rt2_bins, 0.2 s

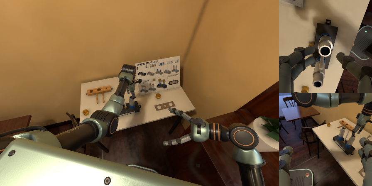R 333 -75 401, 12 88 -46, 99 -7 11, 126, tips 0 -75 146, 12 74 147, -12 74 147. L 591 180 208, 1 0 -100, -81 -59 -1, 42, tips 0 30 146, 12 -28 147, -12 -29 147. Base. Head 12 53. Camera 126 15 883, 59 13 -80, 22 -98 0

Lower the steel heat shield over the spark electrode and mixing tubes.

0 128 128 128 128 128 128 23 128 136 128 128 120 128 128 120 128 116 130 138 118 123 119 170 128 128 128 128 128 128 128 128 128 128 128 128 128 128
